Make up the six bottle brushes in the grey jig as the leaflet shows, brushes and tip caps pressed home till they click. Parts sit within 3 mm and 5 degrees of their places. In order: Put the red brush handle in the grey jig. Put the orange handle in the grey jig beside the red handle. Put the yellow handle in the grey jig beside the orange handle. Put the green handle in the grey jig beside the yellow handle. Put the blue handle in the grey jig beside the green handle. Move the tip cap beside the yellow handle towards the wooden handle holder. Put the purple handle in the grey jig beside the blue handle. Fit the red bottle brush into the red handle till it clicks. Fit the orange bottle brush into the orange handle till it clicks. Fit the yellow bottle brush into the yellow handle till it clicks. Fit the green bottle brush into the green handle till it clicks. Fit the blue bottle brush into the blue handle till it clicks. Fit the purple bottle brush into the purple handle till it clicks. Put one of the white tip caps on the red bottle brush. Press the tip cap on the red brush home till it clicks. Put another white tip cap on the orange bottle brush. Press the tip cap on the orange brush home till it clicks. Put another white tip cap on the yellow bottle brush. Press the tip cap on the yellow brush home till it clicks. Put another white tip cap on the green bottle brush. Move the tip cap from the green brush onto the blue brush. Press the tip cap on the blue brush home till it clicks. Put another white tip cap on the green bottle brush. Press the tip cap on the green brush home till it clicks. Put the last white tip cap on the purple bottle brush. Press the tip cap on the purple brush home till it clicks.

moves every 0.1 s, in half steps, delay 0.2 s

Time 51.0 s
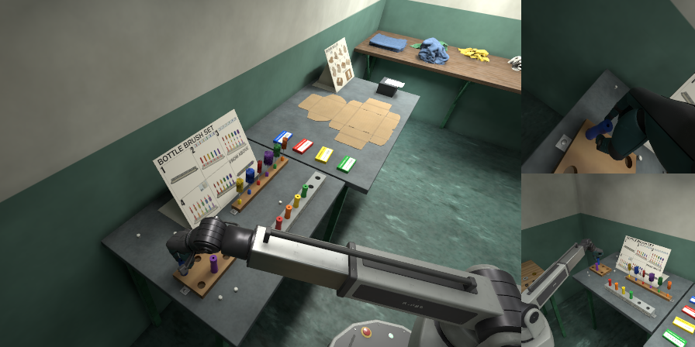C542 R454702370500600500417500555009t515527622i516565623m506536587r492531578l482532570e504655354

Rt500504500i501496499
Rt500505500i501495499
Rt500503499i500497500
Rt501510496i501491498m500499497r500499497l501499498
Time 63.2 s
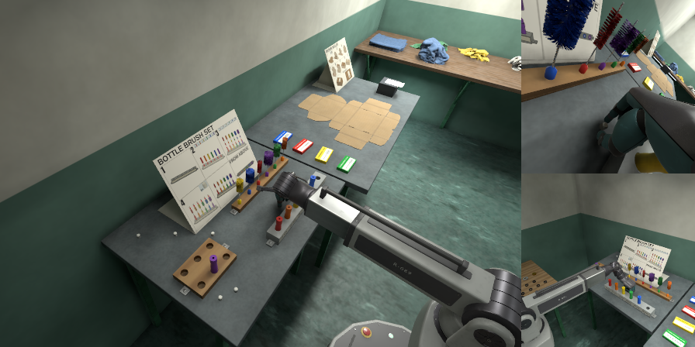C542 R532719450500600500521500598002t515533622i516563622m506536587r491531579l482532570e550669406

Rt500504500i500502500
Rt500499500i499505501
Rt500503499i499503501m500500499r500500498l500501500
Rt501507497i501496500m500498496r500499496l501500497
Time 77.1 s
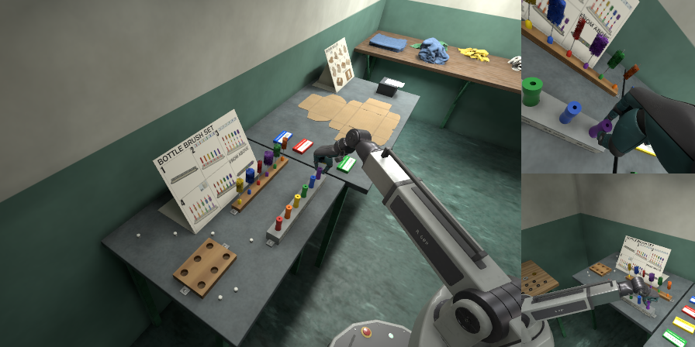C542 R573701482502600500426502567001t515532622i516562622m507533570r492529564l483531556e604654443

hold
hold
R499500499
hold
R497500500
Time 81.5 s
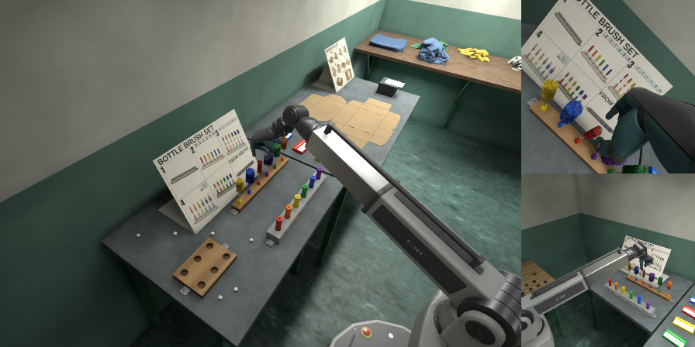C542 R510684472501600500410501543018t515521622i515574623m506536587r491532578l482532570e552639445

R500520500
hold
hold
hold
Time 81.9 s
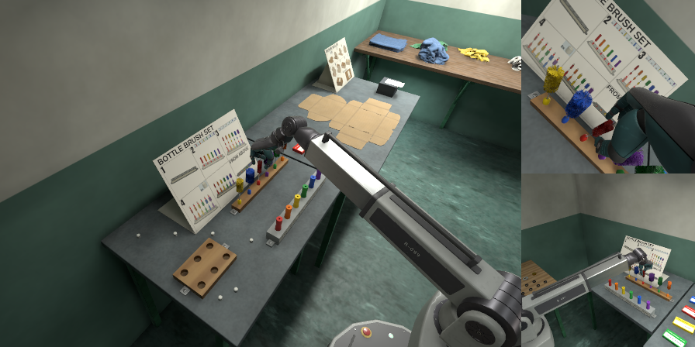C542 R510690472500600500409500542018t515521622i515574623m506536587r491532578l482532570e552644445

R501500501t500503500i500498500
Rt500504500i500497500
Rt500504500i500497500
Rt500504500i500497500
Rt500503500i500497500
Rt500503500
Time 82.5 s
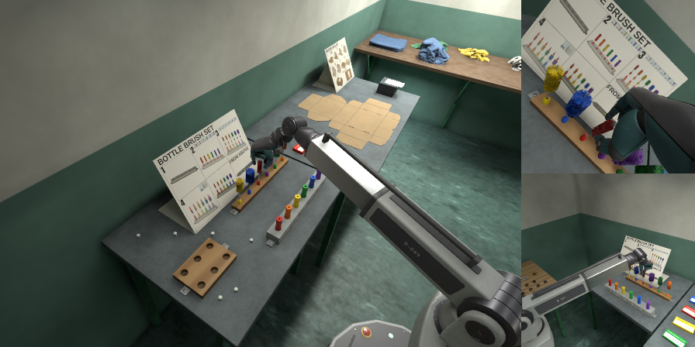C542 R510690472500600500409500542013t515526622i515571623m506536587r491532578l482532570e552644445

Rt500503500i500497500
Rt500503500i500497500
Rt500503500i500496499
Rt500504500i500496499
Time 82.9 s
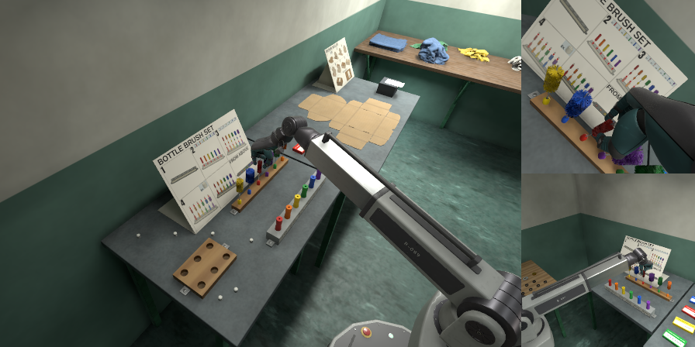C542 R510690472500600500409500542008t515529622i516567623m506536587r491532578l482532570e552644445

hold
Rt500504500i500502500
Rt500504500
hold
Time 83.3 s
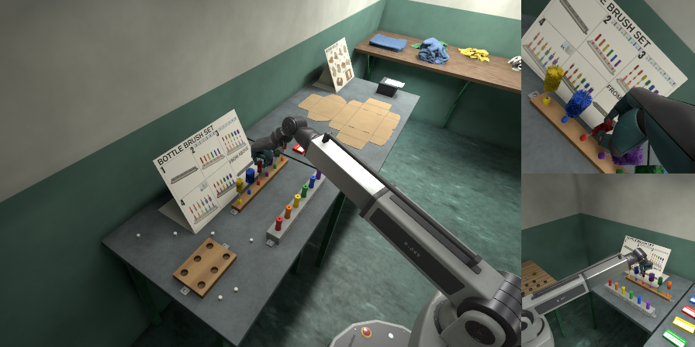C542 R510690472500600500409500542002t515533622i516564622m506536587r491532578l482532570e552644445

Rt499504500i499502501
Ri499504501
Rt500504500i500506500
Rt500504500i500505500
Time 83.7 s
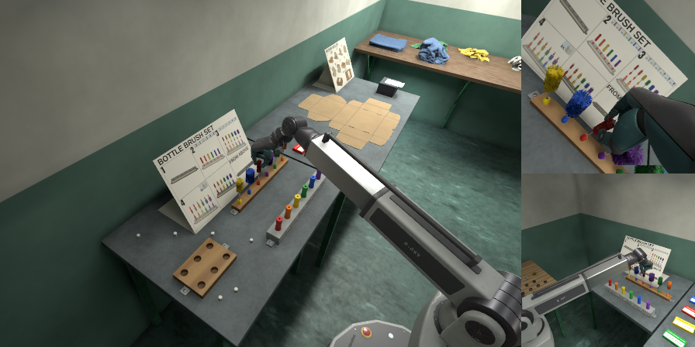C542 R510690472500600500409500542000t515537622i515568623m506536587r491532578l482532570e552644445

hold
Rt500504500
Rt500504500
hold
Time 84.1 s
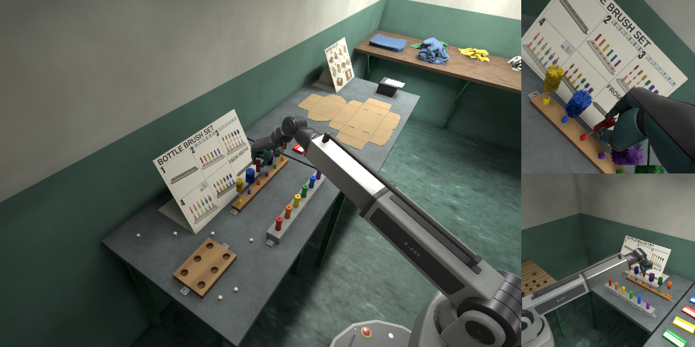C542 R510690472500600500409500542000t515540622i515572623m506536587r491532578l482532570e552644445

Rt500504498i500490499
Rt501514493i502479496m501498496r500499496l501499498
Rt500501499i500495500m500500499r500500499l500500501
Rt501513494i501490498m500499498r500499498l501500499
Rt503524489i503481496m500498496r500499496l501500497
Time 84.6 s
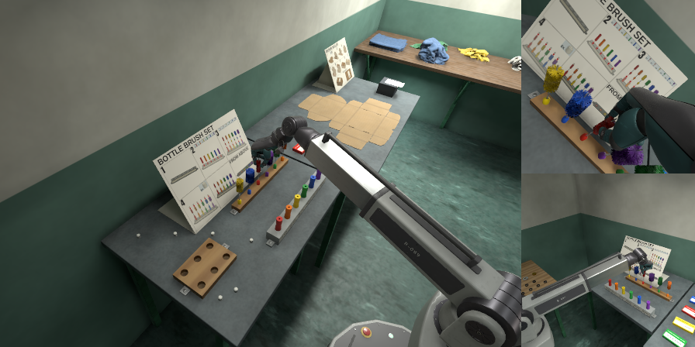C542 R510690472500600500409500542000t515539622i515566623m506536586r491531577l482532569e552644445

Rt504529485i504473492l502499496
R499488501m501498496r500499496l502499496
R499470501m501498496r500499496l502500496
R503450492m500498496r500499496l501500496
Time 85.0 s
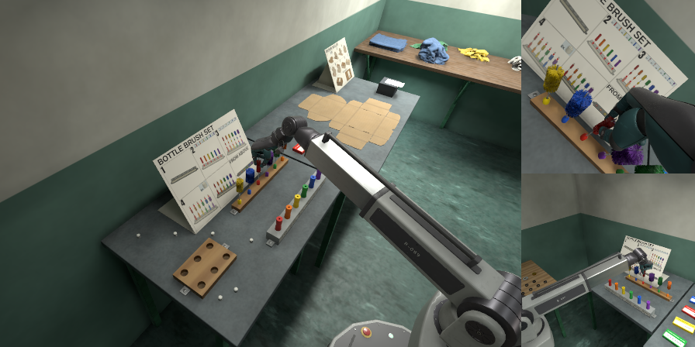C542 R510689472501600500409501543000t515540622i515566623m506535584r492530574l483531566e552643445

R508430476m500498496r500499496l501499496
R513430452m500498496r500499496l501500496
R519442430m500498496r500499496
R522458416
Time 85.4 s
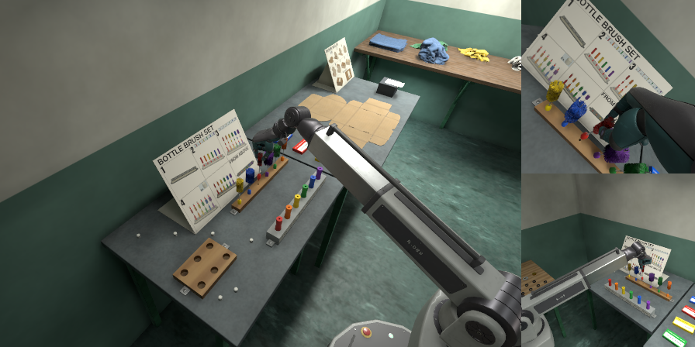C542 R512676467500600500410500543000t516540622i515565623m506535582r492529570l483530561e554632440

R526470407m500499496r500500496l500500498
R527476406m501499496r500500496
R527478406
R526478405m501499496r500500497
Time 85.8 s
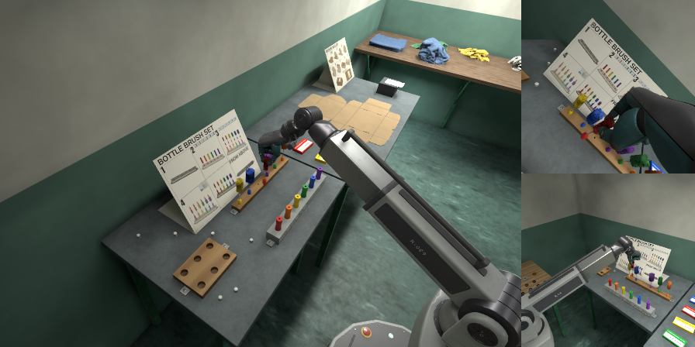C542 R518668447500600501410500543000t516540622i515565623m506534580r492528566l483531557e560626421

R526478405
R524484412m500499496
R522490424t503528485m500499496
R516496441
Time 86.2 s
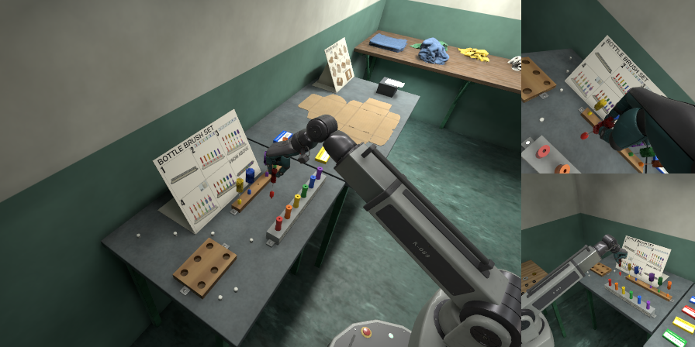C542 R523663426500600501410500543000t516540622i515565623m507534577r492528564l483531557e567623401

R510506464m500499496
R506508480m500499496
R502504493
hold
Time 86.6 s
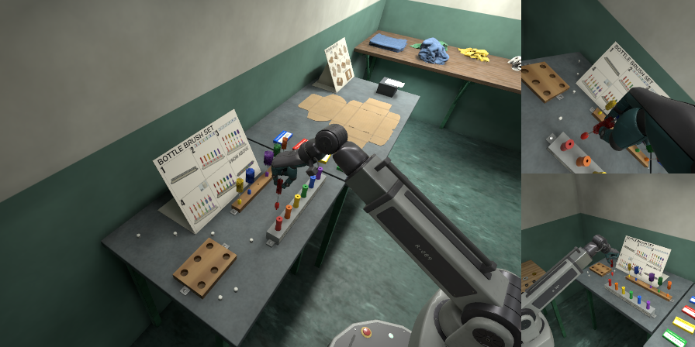C542 R526663416500600500410500543000t516540622i515565623m507533573r492528564l483531557e570624393

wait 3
R500502503
hold
hold
R500500503
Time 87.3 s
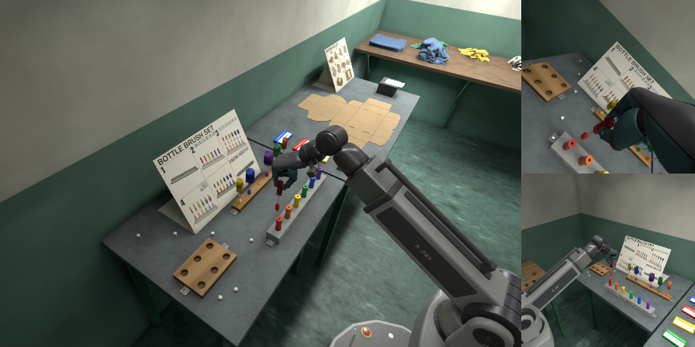C542 R526664416500600500409500542000t515540622i515565623m507532572r492528564l483531557e570624393

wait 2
R512510483
R522520468
R516520479
R503516497
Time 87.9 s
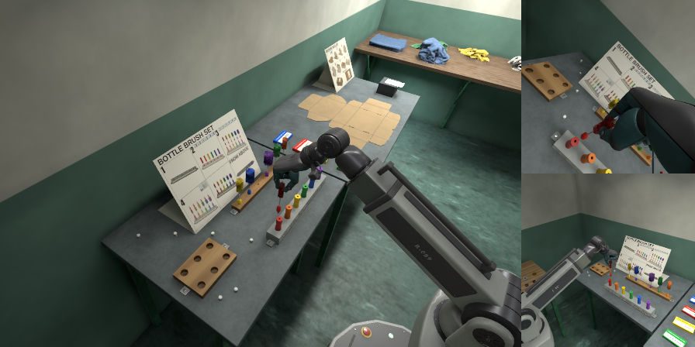C542 R529666412500600500410500543000t515540622i515565623m507532571r492528564l483531557e573626389

R496514507
R496512507
R498510504
R500508503
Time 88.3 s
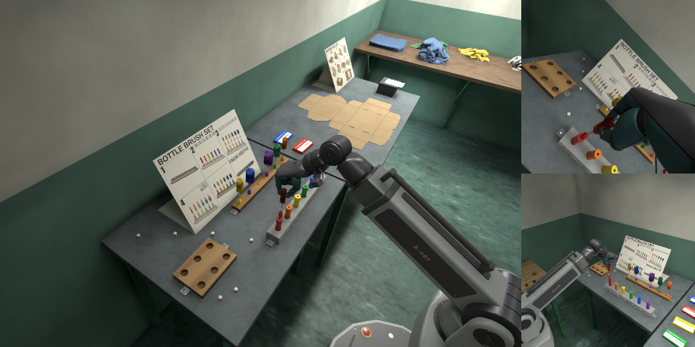C542 R529669412500600500409500542000t515540622i515565623m507532571r492528564l483531557e573629389

hold
hold
hold
R500508500t505536478i506466487m500500499
R500514500t506538476i507463485
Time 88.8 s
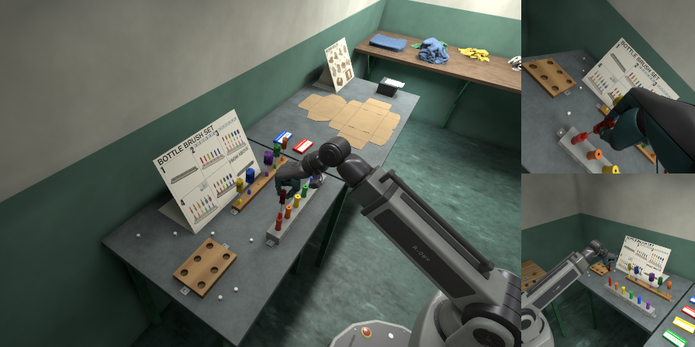C542 R529670412500600500409500542000t515540622i515565623m507532571r492528564l483531557e573629389

R499520501t506538475i507463484
R499522501t506538475m500500499
R500518503t505537477i507462484
R500518503
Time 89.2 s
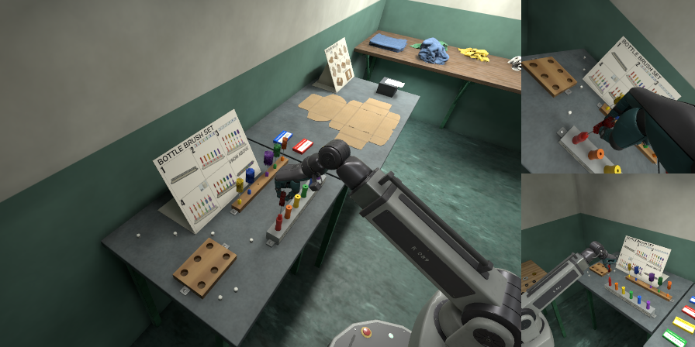C542 R529673412500600500409500542000t515541622i515565623m507533571r492528564l483531557e573632389

Rt506536477i508461483m500500499
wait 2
R500510503t502520490i503479494r500500499
R500504503t500501500i500501500m500500501r500500499
R500502503t500499500m500500501r499500500
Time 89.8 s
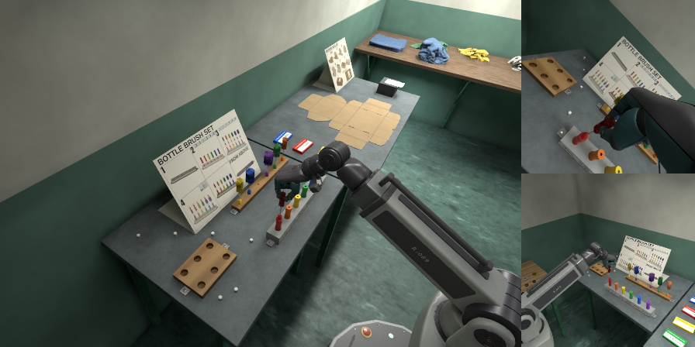C542 R529673412500600500409500542000t515541622i515566623m507533571r492528564l483531557e573632389

Rm500500501r499500500
Rt500499500i500499500m500500499r500500499
R500498500i500501500m500500499r500500499
R500480500t500495499i500504500m500500501r500500501l500500501
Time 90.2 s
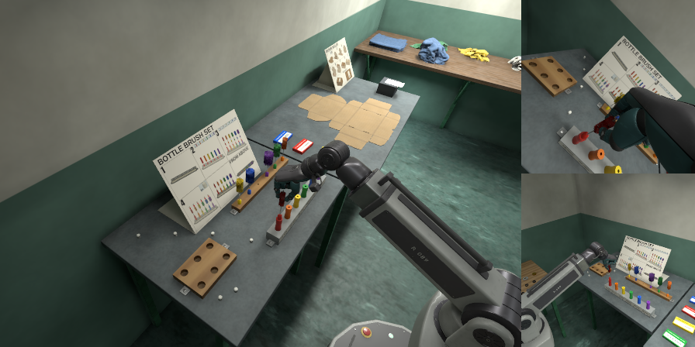C542 R529673412500600500409500542000t515539622i515568623m507533571r492528565l483531557e573632389

R500460503t500486499i500510500m500500506r500501506l500500502
R498438510500502500500t500481500i500512500m500501506l500500508
R501426521m499502510r500500506l500500506
R503434550500504500500i500504500m499502506r499502508l500501509
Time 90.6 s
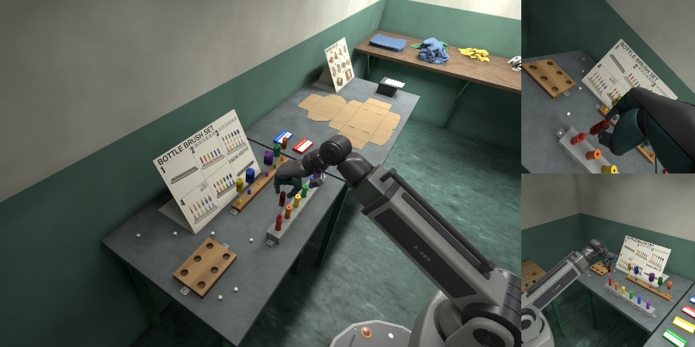C542 R529664413500600500410500543012t515528621i515577623m507533575r492529569l483531559e573625389

R506456579499506501500t500497500i500499500m499502508r499501503l500501504
R505480596499506501500m500501505r500501503
R507496603500506500500i500497500m500501504r500501502l500501502
R507506603501508499500i500497500m500501503
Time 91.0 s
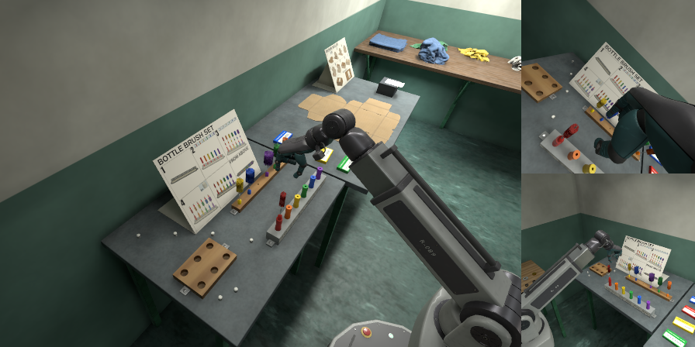C542 R530654428500600499411500546023t515519622i515580623m506535584r491530575l482531566e572615403

R508510602501508499500i500497500l500501504
R508512602500508500500i500497500r500501501
R507510603501508501500
R508510605503508500500
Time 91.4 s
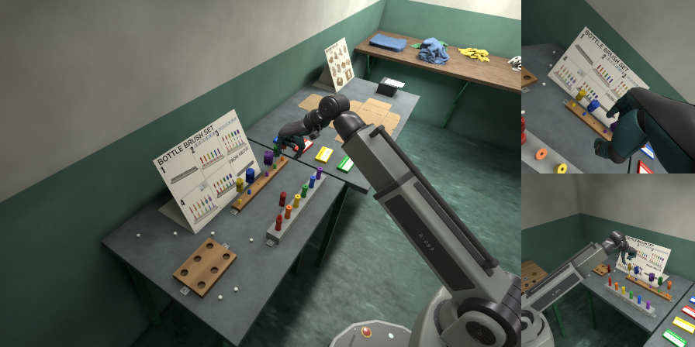C542 R532655451500600499414501551022t515519622i515577623m506536587r492531578l482532569e572615423

R508510602503508500500
R507510603503508500500
R507510603501510499500
R507506601500510500500
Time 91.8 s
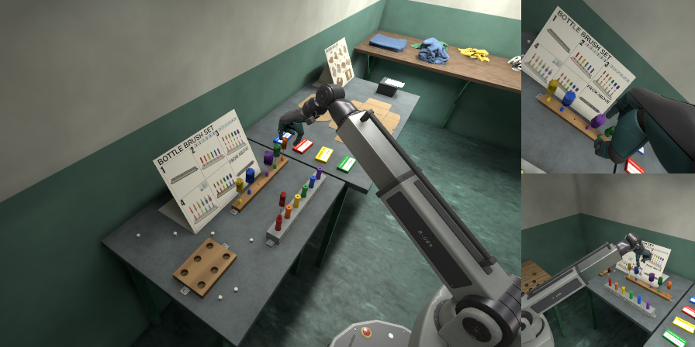C542 R534657474500600500417500556022t515519622i515576623m506536587r492532578l482532570e572616442

R508504602501508501500
R508506602503508500500
R507510598503508500500
R507534587503508500500
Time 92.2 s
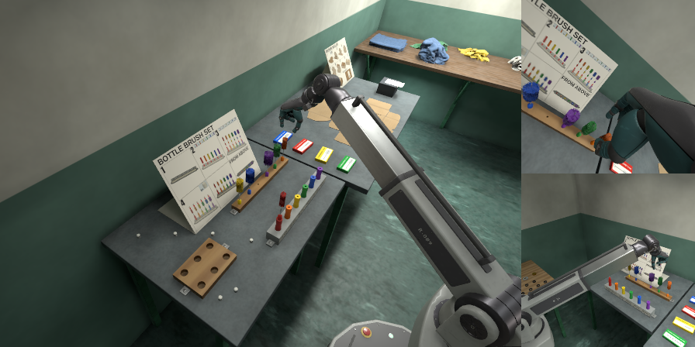C542 R536658497500600499421501561022t515519622i515576623m506536587r492532578l482532570e572616462

R504564568500506500500
R501584545500506500500
R502594526503506500500
R501590510503504500500
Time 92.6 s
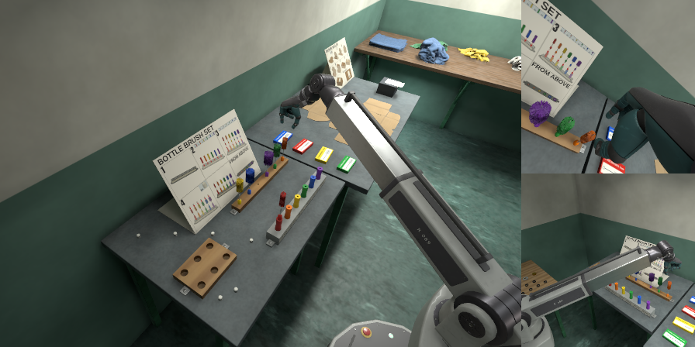C542 R538671513500600499424501565022t515519622i515576623m506536587r492532578l482532570e572627476

R499576501
R499556499500502500500
R499538499
R499518499
